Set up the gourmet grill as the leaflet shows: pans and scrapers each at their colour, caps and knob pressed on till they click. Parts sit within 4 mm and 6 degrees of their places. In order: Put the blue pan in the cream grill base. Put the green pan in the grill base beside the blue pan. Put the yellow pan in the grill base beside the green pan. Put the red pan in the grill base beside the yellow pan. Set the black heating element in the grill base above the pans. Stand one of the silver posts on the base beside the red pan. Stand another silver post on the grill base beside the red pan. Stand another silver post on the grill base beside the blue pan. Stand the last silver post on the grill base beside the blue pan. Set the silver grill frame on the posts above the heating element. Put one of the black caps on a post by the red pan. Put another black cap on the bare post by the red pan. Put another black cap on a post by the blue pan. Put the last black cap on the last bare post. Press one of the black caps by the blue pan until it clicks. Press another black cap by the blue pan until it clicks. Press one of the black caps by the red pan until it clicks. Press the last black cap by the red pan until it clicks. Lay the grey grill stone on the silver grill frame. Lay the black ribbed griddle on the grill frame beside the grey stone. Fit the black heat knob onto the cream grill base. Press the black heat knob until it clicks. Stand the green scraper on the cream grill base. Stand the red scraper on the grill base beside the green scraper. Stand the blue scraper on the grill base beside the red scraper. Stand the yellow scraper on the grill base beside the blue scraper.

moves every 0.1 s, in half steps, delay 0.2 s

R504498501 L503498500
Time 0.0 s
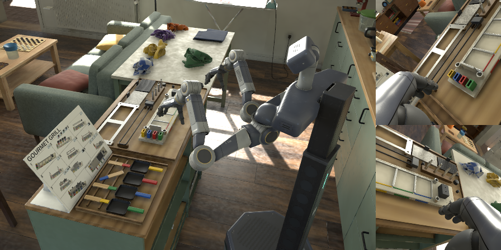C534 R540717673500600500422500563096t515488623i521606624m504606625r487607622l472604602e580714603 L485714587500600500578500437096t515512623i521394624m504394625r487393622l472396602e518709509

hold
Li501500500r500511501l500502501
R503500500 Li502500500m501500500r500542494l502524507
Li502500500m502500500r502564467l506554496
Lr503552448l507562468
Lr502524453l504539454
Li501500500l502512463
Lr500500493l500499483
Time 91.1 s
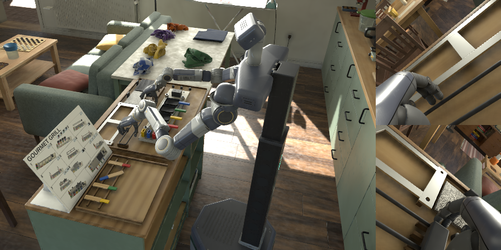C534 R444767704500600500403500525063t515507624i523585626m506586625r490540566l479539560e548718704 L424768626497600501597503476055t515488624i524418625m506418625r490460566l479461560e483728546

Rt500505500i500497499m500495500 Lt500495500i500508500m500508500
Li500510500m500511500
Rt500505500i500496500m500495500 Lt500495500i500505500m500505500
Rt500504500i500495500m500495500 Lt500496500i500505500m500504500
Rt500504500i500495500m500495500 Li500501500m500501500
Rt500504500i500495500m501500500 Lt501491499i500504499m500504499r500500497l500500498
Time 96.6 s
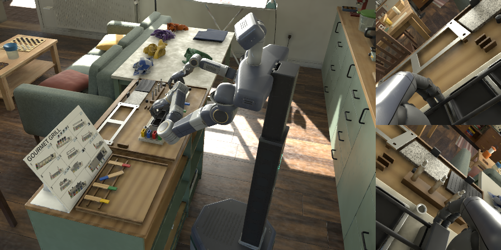C534 R484757733500600500403500525059t515510624i524584626m507584625r490543556l478541551e584723712 L464758656497600501597503475052t515488625i524421626m506421625r490457556l478459551e483724571

Rr500497504l500499503 Lr500501504l500501503
Rr500497504l500500502 Lm500498500r500500507l500500502
Rr500500503l501500502 Lr500501505l500499503
Rr500501504 Lr500500504
R501496498r500500502 Ll500499503
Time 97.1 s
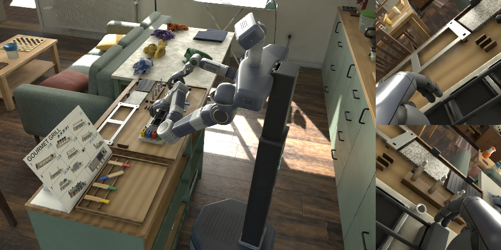C534 R484757734500600500403500525066t515506624i524587625m507587625r490540563l478539556e584723712 L464758656497600501597503475066t515494625i524413626m506413625r490460564l478461556e483724571

Rr500500502l500500502 Lr500500501l500500502
R502486497r500499501 L502486497
R501466496l500500502 L502464497
R490448493 L502448484500506500500l501501500
R471442486500500503500 L501442461500516500500e480484466
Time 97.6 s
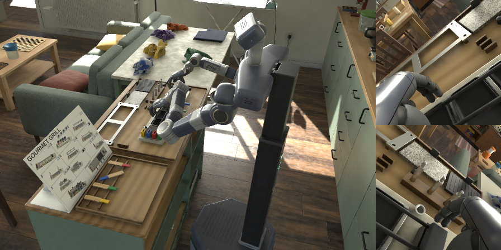C534 R484754733500600500403500525066t515506624i524587625m507587625r490540566l479539559e584722713 L464755656497600501597504475066t515494625i524413626m506413625r490460566l478460559e482723572

R446454476502500504500 L500448438500524500500e480490439
R425474468502500504500 L502462425500530500500e490502419
R414488465501500506500 L503470421498534499500
R413492464503500507500e429480496 L504472419498536499500
R414492465501500508500e431480492 L504472419498536499500
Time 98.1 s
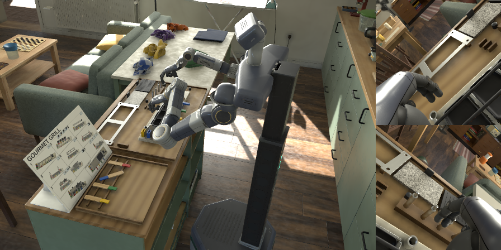C534 R470744728497600501403497525066t515506624i524587625m507587625r490540566l479539559e574716715 L465743642497600502590504456066t515494625i524413626m506413625r490460566l479461559e479722559

R419494466501500508500e432482485 L504472419498534499500
R436504473 L503472421498534499500
R463520483502500504500 L503474421498536499500
R486524492 L504474419498536499500
R497512498 L504472419498534499500e534496426
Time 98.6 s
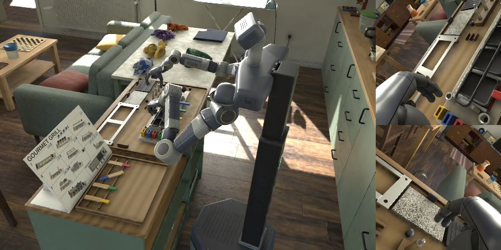C534 R448745720492600502403492525066t515506624i524587625m507588625r490540566l479539559e555712712 L465735618498600501567502426066t515494625i524413626m506413625r490460566l479461559e485724529

L505472422498534499500e534492433
L503472421498536499500e535492441
L503472421498536499500e535492449
L503474421498536499500
L505474422498536499500
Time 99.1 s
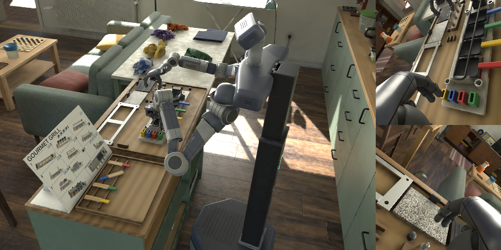C534 R448747720491600502404491525066t515506624i524587625m507587625r490540566l479539559e555713711 L466728598499600501542502409066t515494625i524413626m506413625r490460566l479461559e493723514

L506474420498536499500
L505472422498536499500
L505472422498534499500e512474469
L503474424498534499500e515456459
L503476424498534499500e517442453
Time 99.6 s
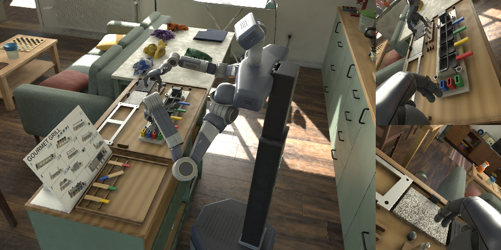C534 R448747720491600502404491525066t515506624i524587625m507587625r490540566l479539559e555713711 L466720574499600501506501400066t515494625i524412626m506413625r490460566l479461559e502719502

L503490438498528499500e520450458
L504512461498518499500e521468471
L503518482498508499500e517486483
L502510494e506494495
hold
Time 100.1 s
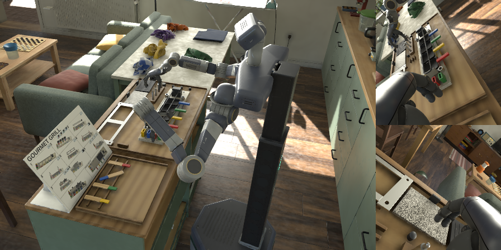C534 R448747720491600502404491525066t515506624i524587625m507587625r490540566l479539559e555713711 L467719560500600500485500401066t515494625i524412626m506413625r490460566l479461559e508709492

R503500500
hold
R503506500t500509500i500492500m500492500
R503522500500498500500t500513500i500488500m500488500
R503534500t500512500i500489500m500488500
R503538500t500510500i500488500m500488500
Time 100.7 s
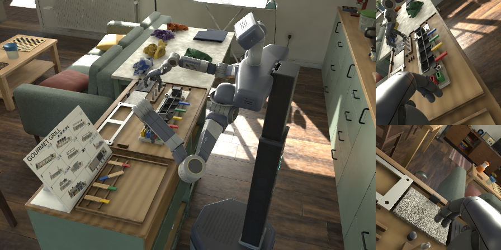C534 R448748720491600502404491525059t515510624i524583626m507584625r490540566l479539559e555714711 L467720560501600500485500401066t515494625i524412626m506413625r490460566l479461559e508708492

R503536500t500509500i500488500m500488500
R503530500t500509500i500494500m500495500
R503520500t500503500i500495500m500495500
Rt500503500i500498500
R503500500t500502499i500497499m500497499
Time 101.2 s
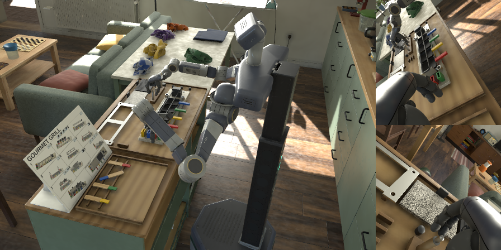C534 R448758720491600502403491524027t515526624i524567626m507568626r490540566l479539559e556718709 L467720560501600500485500401066t515494625i524412626m506413625r490460566l479461559e508708492

Rt500507498i500496498m500496498r500501498l500500498
Rt500501500i500501500m499500500r500500501l501500500
Rt500500501i500502501m500501501r500500501l500500501
Ri500502501m500502501l500500501
hold
